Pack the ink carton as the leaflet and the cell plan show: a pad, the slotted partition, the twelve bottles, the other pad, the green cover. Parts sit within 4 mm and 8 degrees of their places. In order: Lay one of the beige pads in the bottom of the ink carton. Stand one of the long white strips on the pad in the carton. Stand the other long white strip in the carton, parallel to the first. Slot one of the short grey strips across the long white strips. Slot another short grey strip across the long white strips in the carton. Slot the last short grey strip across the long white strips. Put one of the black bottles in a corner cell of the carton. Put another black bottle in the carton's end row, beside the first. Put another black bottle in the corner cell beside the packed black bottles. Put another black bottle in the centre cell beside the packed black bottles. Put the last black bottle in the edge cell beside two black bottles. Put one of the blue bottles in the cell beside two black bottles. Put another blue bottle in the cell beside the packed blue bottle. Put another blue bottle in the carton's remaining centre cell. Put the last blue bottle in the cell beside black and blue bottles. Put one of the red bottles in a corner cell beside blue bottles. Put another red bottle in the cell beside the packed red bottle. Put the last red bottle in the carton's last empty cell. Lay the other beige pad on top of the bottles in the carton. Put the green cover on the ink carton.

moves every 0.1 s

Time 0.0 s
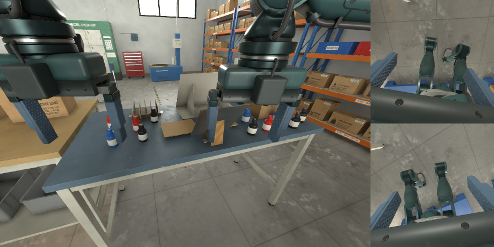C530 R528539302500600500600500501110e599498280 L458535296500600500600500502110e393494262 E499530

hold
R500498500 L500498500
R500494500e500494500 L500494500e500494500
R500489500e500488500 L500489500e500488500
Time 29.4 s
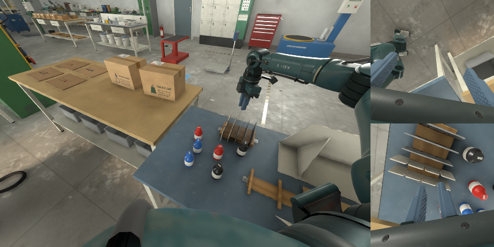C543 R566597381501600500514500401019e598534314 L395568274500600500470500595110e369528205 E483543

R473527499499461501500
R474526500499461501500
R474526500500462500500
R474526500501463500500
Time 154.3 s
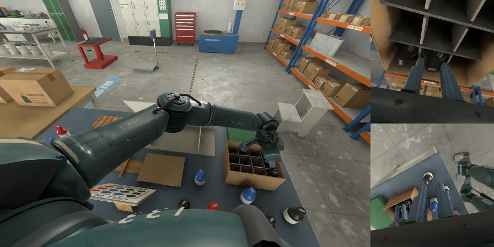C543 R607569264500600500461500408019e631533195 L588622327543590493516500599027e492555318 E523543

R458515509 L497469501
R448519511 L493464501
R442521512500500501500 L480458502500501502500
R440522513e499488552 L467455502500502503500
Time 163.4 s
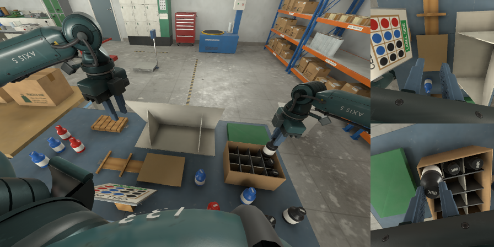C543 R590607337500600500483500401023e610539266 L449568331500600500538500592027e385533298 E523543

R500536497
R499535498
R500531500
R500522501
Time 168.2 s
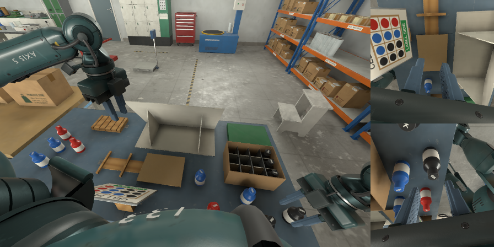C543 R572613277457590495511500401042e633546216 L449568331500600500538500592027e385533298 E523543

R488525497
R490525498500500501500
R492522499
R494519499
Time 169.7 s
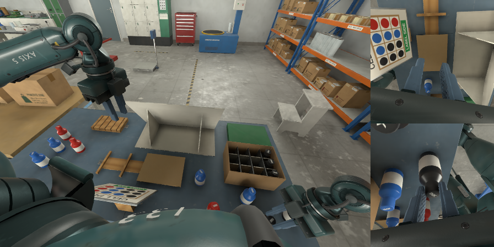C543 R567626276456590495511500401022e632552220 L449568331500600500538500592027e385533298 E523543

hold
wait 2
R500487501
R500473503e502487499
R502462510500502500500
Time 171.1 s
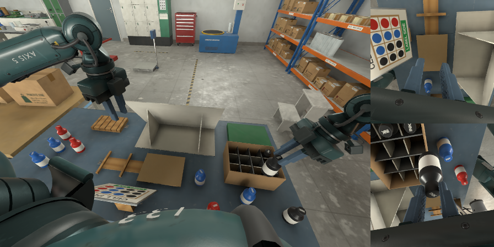C543 R574592311456590503492499400022e628540239 L449568331500600500538500592027e385533298 E523543

R510515552501508499500
R508514541501507500500
R506511527501505500500
R503507513
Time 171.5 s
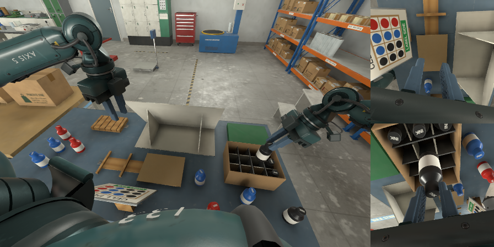C543 R576597327456590507484499401022e622543251 L449568331500600500538500592027e385533298 E523543

hold
hold
hold
R501503500500500500507
R502508500
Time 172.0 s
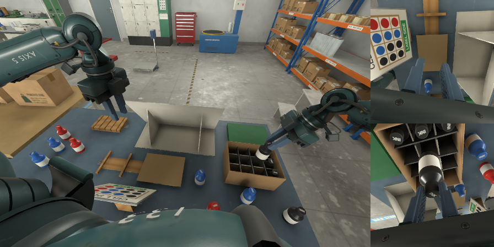C543 R577598327456590507484500401022e622543251 L449568331500600500538500592027e385533298 E523543

R501517500
R500525500
R500531500
R500535500
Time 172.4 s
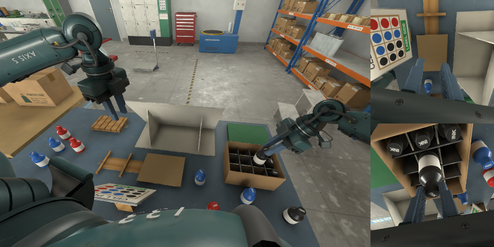C543 R577606327456590507484500401023e621548252 L449568331500600500538500592027e385533298 E523543

R500535499e496512504
R500532499
R500522500
R500514499
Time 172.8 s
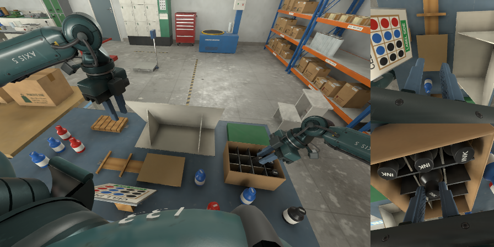C543 R577621327456590507483500401023e619553253 L449568331500600500538500592027e385533298 E523543

R501508500
R500506500
R500503500
hold
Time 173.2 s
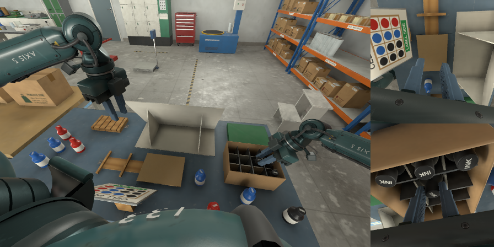C543 R577623327456590507483500401023e619554253 L449568331500600500538500592027e385533298 E523543

hold
R500502500500500500510
R500502500500500500504
hold
R500499500
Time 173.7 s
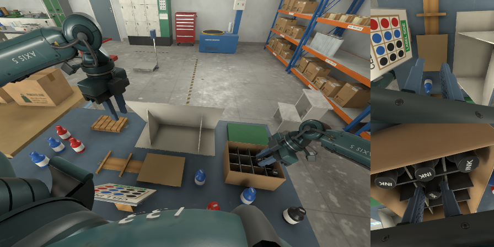C543 R577624327456590507483500401027e619554253 L449568331500600500538500592027e385533298 E523543

hold
hold
hold
R500489500
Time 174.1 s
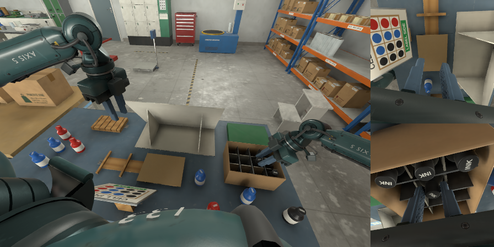C543 R577623327456590507483500401027e619554253 L449568331500600500538500592027e385533298 E523543

R500478499
R501472497
R502473492500498499515
R504481488499492497500
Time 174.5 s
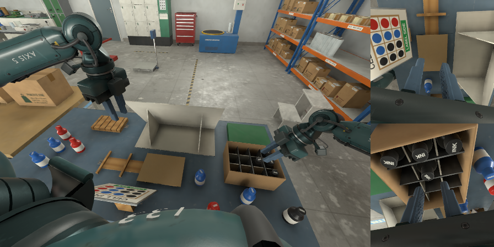C543 R578612325457590506486500401033e622549251 L449568331500600500538500592027e385533298 E523543

R506491484499484495500
R508497475500476492500
R511499465501470490500
R514499459502466489500
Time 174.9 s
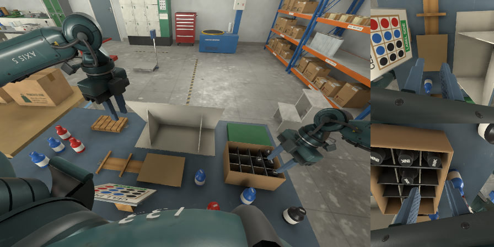C543 R581611315467594495517501401042e624546248 L449568331500600500538500592027e385533298 E523543

R515499458503465489500
R516499458505465489500e512488475
R515498459506465490500
R515498459508465491500
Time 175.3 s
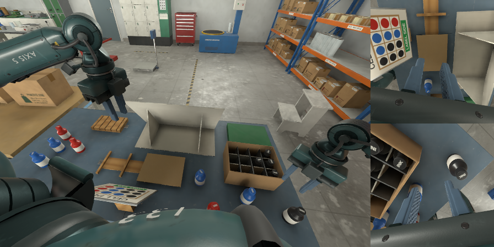C543 R588610297487599490564501423042e629542237 L449568331500600500538500592027e385533298 E523543

R514498461508466492500
R511498468507471494500
R508498477506478496500
R504500488503488498500
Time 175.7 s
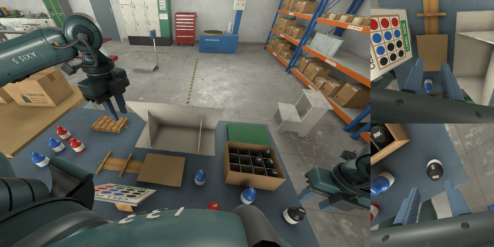C543 R593610283500600500591500459042e633541221 L449568331500600500538500592027e385533298 E523543

hold
hold
R500500500
R500502499
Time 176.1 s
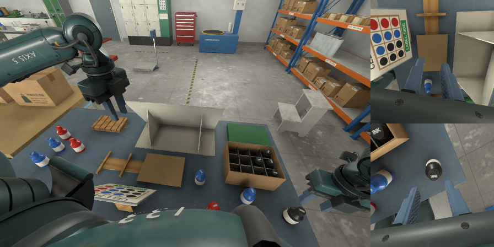C543 R593610282500600500592500460042e633541220 L449568331500600500538500592027e385533298 E523543

R501512499
R502523499
R502529499
R501528499
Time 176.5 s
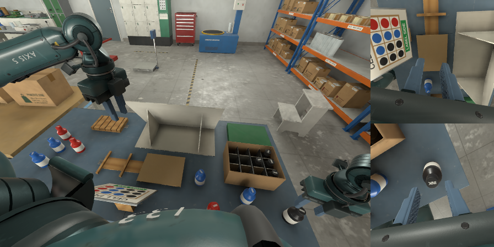C543 R594620282500600499592500460042e633544221 L449568331500600500538500592027e385533298 E523543

R500525499
R500520500
R500512500
hold
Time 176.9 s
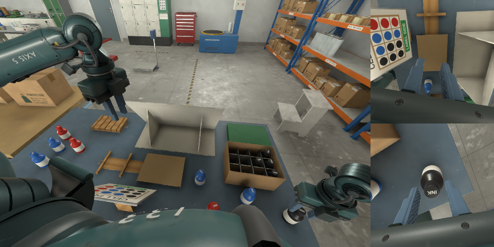C543 R594627282500600499592500460042e632547223 L449568331500600500538500592027e385533298 E523543

hold
R500500500501500500475
hold
hold
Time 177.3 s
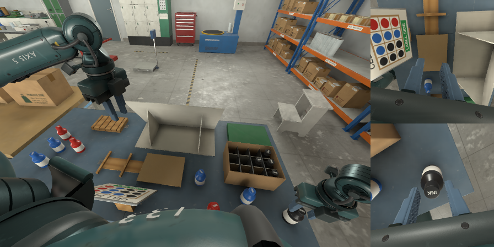C543 R594627282500600500592500460042e632547222 L449568331500600500538500592027e385533298 E523543

hold
hold
hold
hold
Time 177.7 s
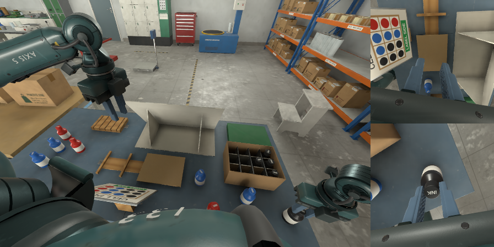C543 R594627282500600500592500460023e632547222 L449568331500600500538500592027e385533298 E523543

hold
hold
R500500500500500500493
R500500500500500500504
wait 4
R500487501e501492499
R500473502
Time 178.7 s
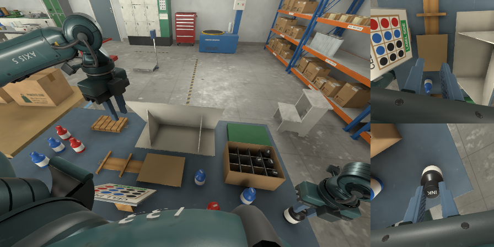C543 R594625282500600500592500460022e632546222 L449568331500600500538500592027e385533298 E523543

R499462509500499500500
R496457516499498500500
R494452525500497500500
R493450532500497500500
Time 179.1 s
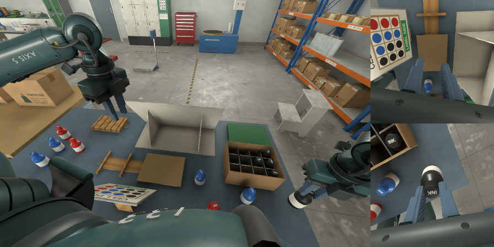C543 R592607288500600500593500462022e632540225 L449568331500600500538500592027e385533298 E523543

R491451537500496500500e491478533
R489456540500495499500
R488467545500494499500
R487480550500494500500
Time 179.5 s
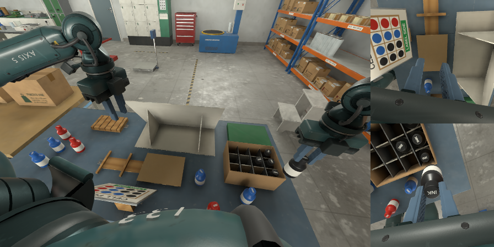C543 R587587308500600499595500470022e627531241 L449568331500600500538500592027e386533298 E523543

R487497555501493500500
R486512556501493500500
R487522553501493500500
R488525547501494499500
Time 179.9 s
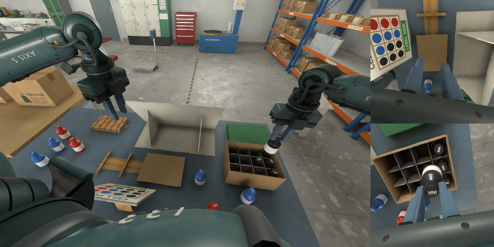C543 R582590328499600499598500479022e615533261 L449568331500600500538500592027e386533298 E523543

R491523536501496499500
R494517524501497500500
R498509512
hold
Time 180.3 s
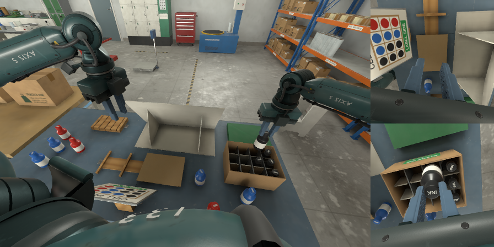C543 R579597339499600500599500483022e606538270 L449568331500600500538500592027e386533298 E523543

hold
hold
R498505498500500499507
R497510496
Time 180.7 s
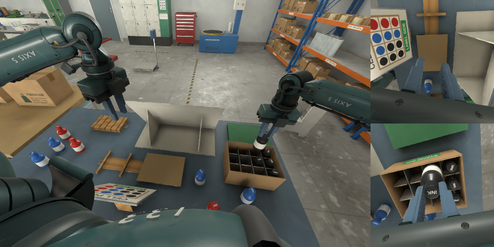C543 R578599339500600500599500484023e606538270 L449568331500600500538500592027e385533298 E523543

R498518498
R500525500
R500532501501500500500
R500535500
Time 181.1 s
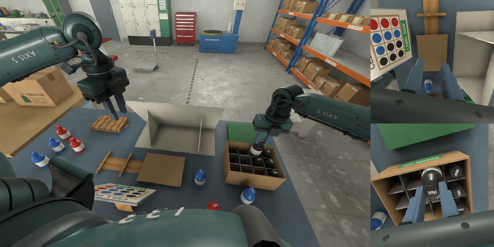C543 R578611339501600501599500483023e606543270 L449568331500600500538500592027e385533298 E523543

R500535499
R500532499
R500522500
R499513500
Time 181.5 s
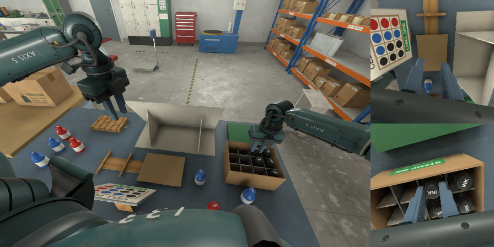C543 R578622339500600501599500483023e604550270 L449568331500600500538500592027e385533298 E523543

R500508500
R500506500
R500503500
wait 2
R500502500500500500510
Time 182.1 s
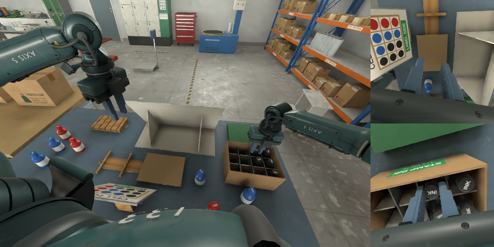C543 R578624339500600501599500483023e604551271 L449568331500600500538500592027e386533298 E523543

R500502500500500500504
R500501500
hold
hold
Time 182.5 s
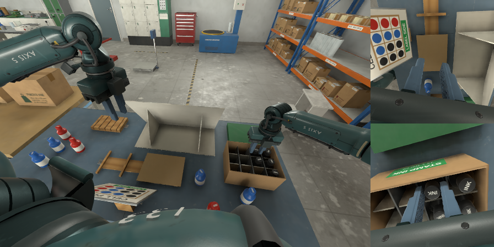C543 R578624339500600501599500483027e604551271 L449568331500600500538500592027e385533298 E523543

hold
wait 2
R500489500
R500479500
R498472497
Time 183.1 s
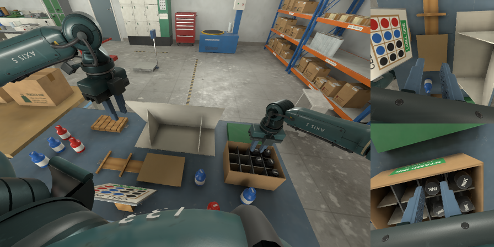C543 R578620339501600501599500483027e605549270 L449568331500600500538500592027e385533298 E523543

R495472490499501500515e508481495
R489479475499504500500
R482489460500508501500
R478496448500510501500
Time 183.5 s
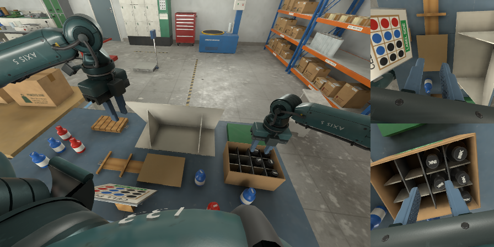C543 R573612329500600501597500477042e611543265 L449568331500600500538500592027e385533298 E523543

R475497444499510501500
R474498443499509500500
R476498446499509500500
R481499457499507501500
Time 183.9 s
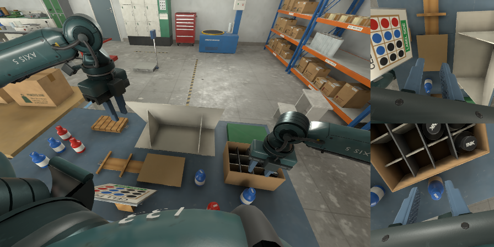C543 R563611305501600501593499464042e618542257 L449568331500600500538500592027e385533298 E523543

R487499470499505501500e504497494
R493500485
hold
R500501499
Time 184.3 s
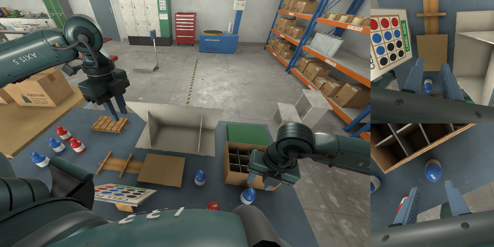C543 R560611297500600500592500460042e620541255 L449569331500600500538500592027e385533298 E523543

hold
R500502500
R500511499
R501522499
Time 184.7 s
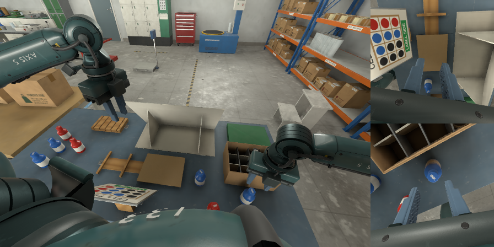C543 R560613297500600500592500460042e620542255 L449569331500600500538500592027e385533298 E523543

R501528499500501500500
R501527499
R500523499
R500519500
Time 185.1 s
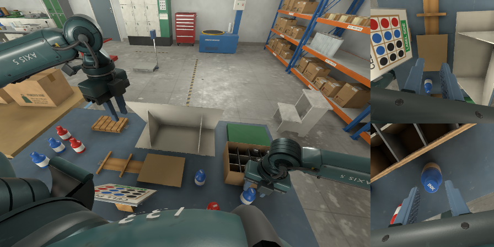C543 R560624297500600500591500459042e619548255 L449569331500600500538500592027e385533298 E523543

R500511500
R500504500
R500500500
R500500500500500500475
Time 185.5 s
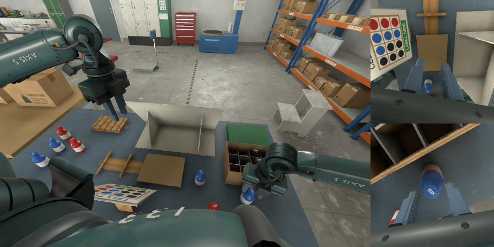C543 R560627297500600500591500459042e618550255 L449569331500600500538500592027e385533298 E523543

hold
hold
hold
hold
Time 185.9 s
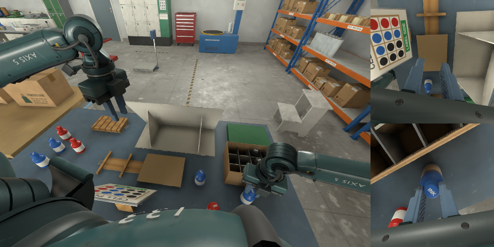C543 R560627297500600500591500459023e618550255 L449569331500600500538500592027e385533298 E523543

hold
R500500500500500500493
R500500500500500500504
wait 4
R500488500
R500474500
R501462501
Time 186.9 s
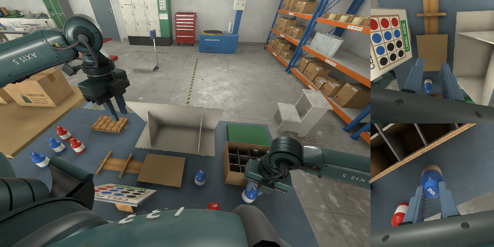C543 R560620297500600500591500459022e619547255 L449569331500600500538500592027e385533298 E523543

R501455502
R501448503
R503445505
R508446511500497500500e501471496
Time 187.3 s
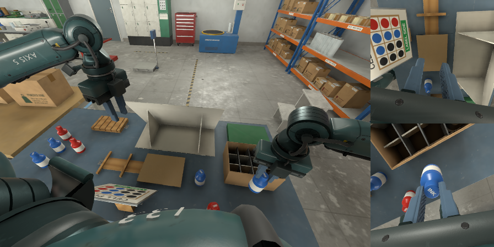C543 R561597298500600500592500460022e621537253 L449568331500600500538500592027e385533298 E523543

R514453518500493500500
R520470527500488500500
R524489532500485500500
R523511530500487500500
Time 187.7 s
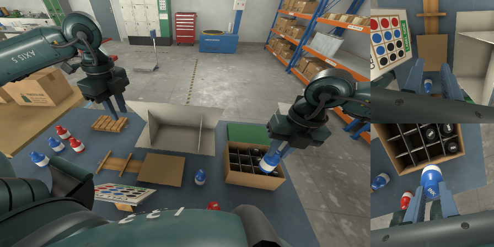C543 R570586310499600500597501477022e620530253 L449567331500600500538500592027e386533298 E523543

R518525524500491499500
R511529514
R504524506501498500500
R501514501
